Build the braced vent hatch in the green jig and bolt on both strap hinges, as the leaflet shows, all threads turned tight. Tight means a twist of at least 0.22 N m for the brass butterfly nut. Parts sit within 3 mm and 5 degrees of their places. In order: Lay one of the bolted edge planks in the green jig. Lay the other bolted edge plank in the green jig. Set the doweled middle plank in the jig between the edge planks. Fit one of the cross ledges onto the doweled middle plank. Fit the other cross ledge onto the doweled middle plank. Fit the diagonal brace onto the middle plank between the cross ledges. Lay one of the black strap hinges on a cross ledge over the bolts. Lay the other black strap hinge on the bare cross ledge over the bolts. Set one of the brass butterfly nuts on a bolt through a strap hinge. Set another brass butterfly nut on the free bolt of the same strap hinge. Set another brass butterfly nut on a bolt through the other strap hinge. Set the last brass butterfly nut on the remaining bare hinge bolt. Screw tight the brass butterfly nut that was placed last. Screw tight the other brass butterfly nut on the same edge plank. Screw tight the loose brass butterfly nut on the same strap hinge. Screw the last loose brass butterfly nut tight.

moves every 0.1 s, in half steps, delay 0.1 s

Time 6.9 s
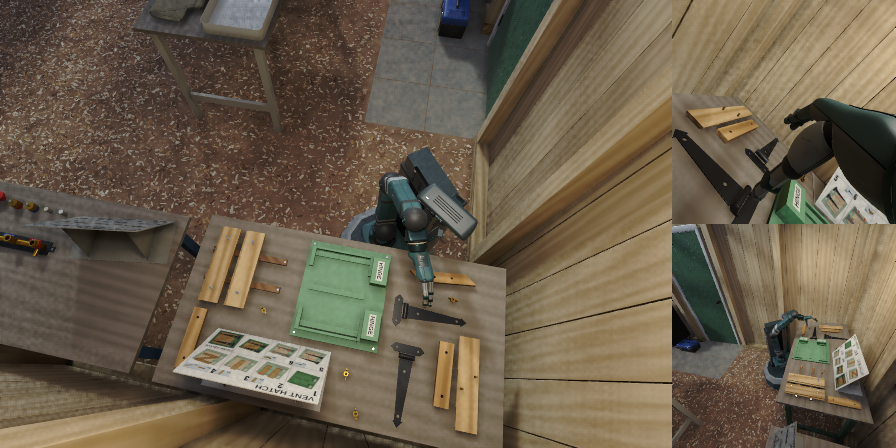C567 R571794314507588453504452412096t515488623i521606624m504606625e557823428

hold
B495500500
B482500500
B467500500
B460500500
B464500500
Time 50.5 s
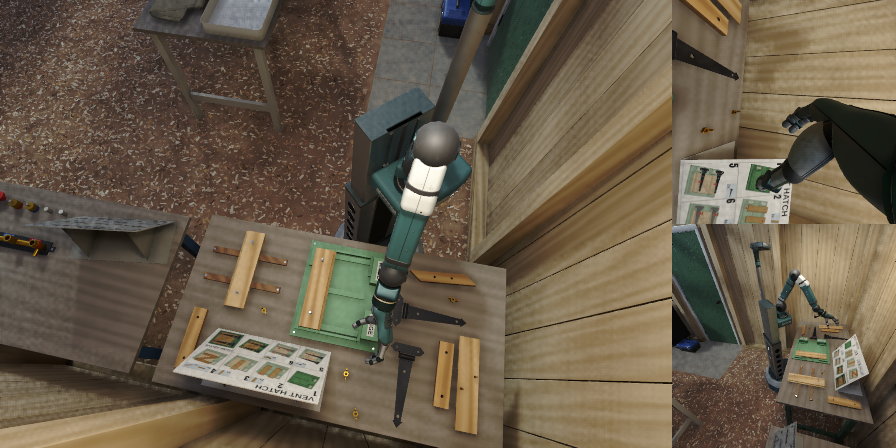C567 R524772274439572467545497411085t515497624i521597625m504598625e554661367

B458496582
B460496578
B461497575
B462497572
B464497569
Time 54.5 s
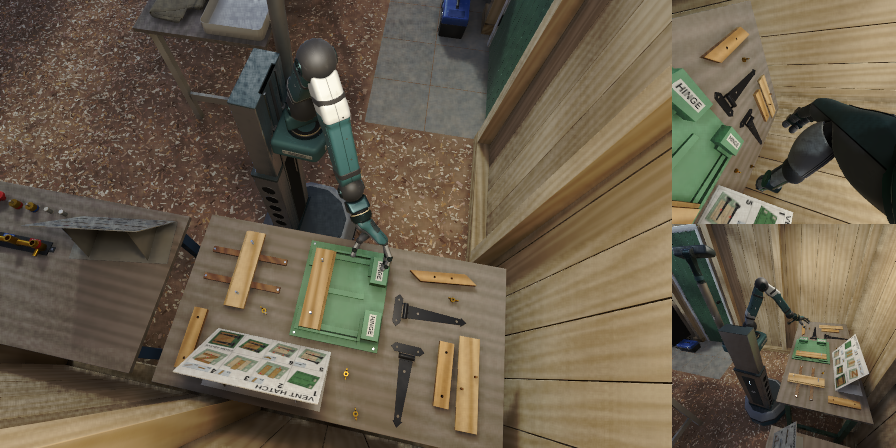C567 R519772336475572435592497460085t515497624i521597625m504598625e483661426

B429500514
B428500514
B427499515
B427499515
B426499513
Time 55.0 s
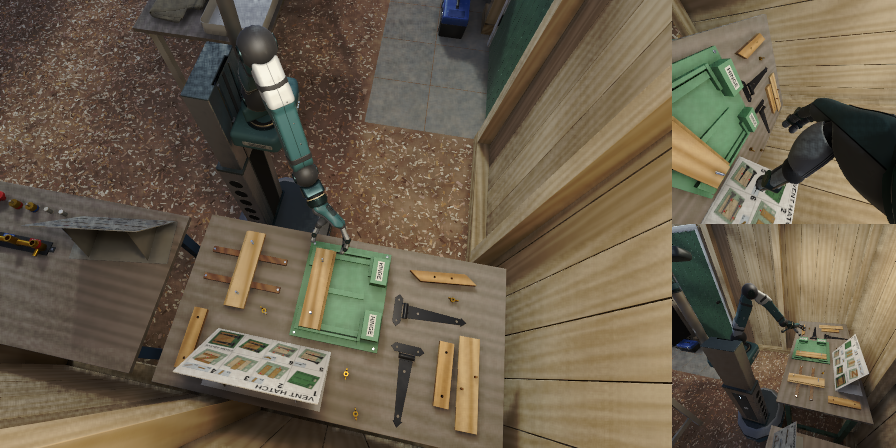C567 R490772349478572434594497465085t515497624i521597625m504598625e454661435

B426500513
B427499513
B427499515
B428499513
B430499512
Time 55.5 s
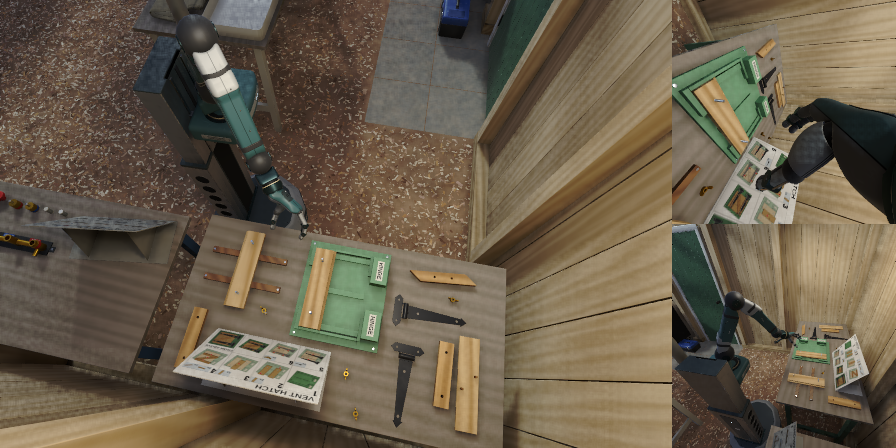C567 R453772362481572433595497470085t515497624i521597625m504598625e408661447

B432499512
B434499512
B437500511
B439500510
B442500511
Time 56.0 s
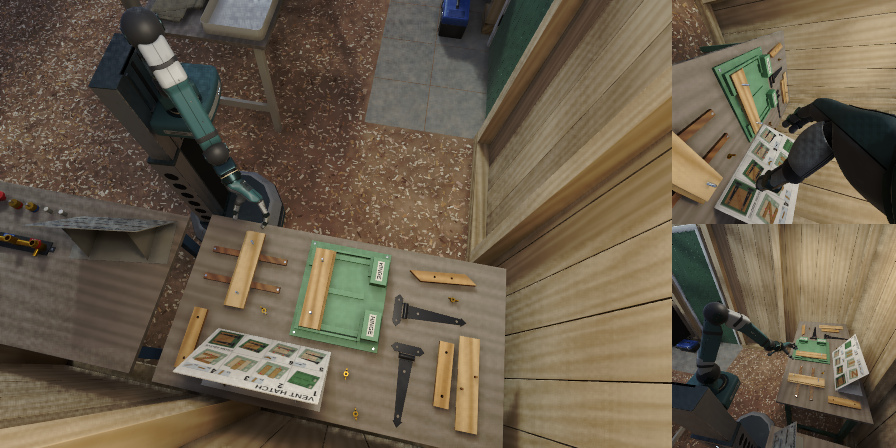C567 R426772369484572432596497474085t515497624i521597625m504598625e381661453

B446499512
B450499510
B453500508
B457500506
B462500508
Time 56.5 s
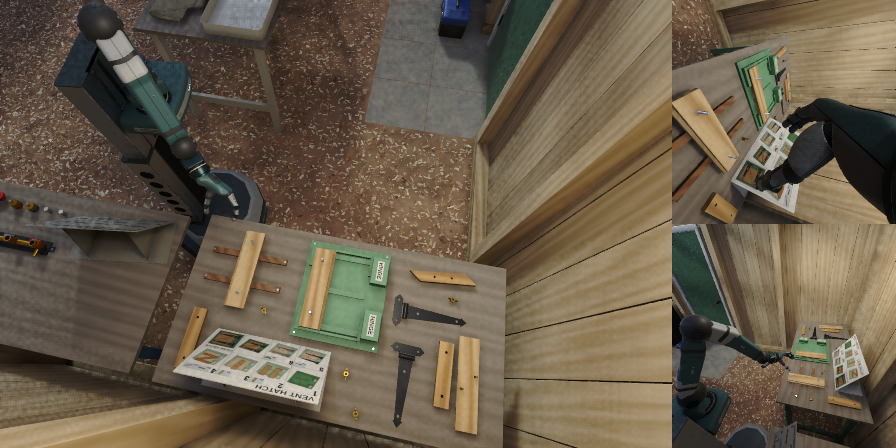C567 R400772376487572432597497477085t515497624i521597625m504598625e349661458

B466500507
B471500506
B476500505
B481500504
B485500503
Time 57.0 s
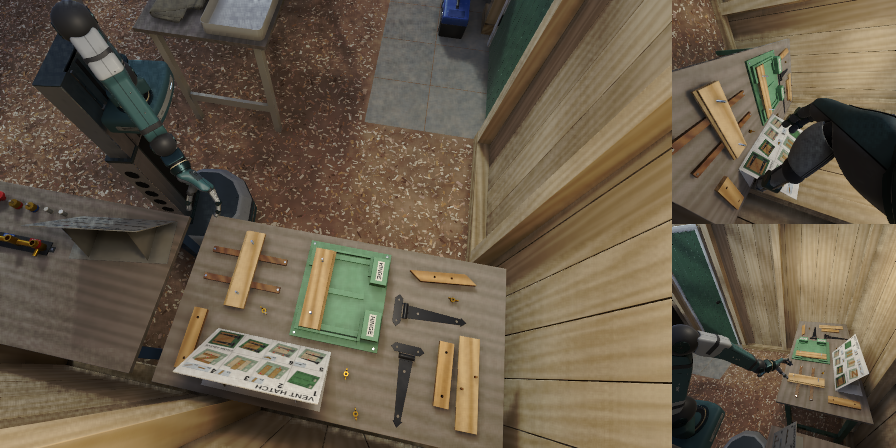C567 R388772379488572432598497479085t515497624i521597625m504598625e336661460

B491500502
B496500501
hold
hold
hold
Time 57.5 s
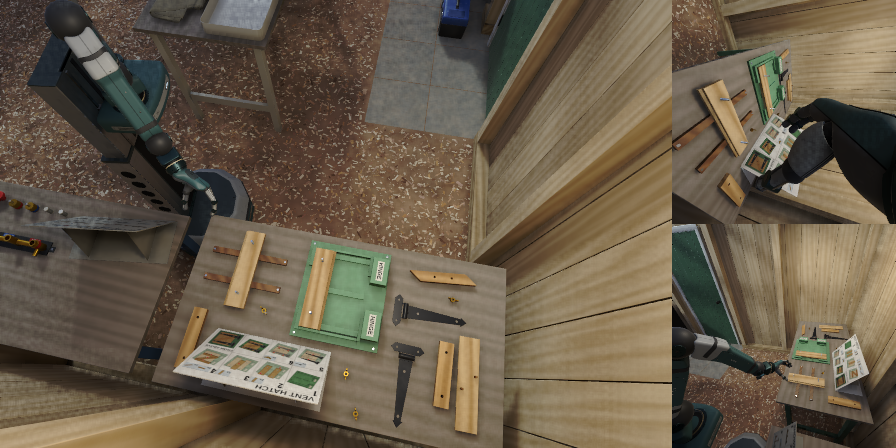C567 R386772380488572432598497480085t515497624i521597625m504598625e332661460

hold
R507514490
R517528477
R525544463
R530558453
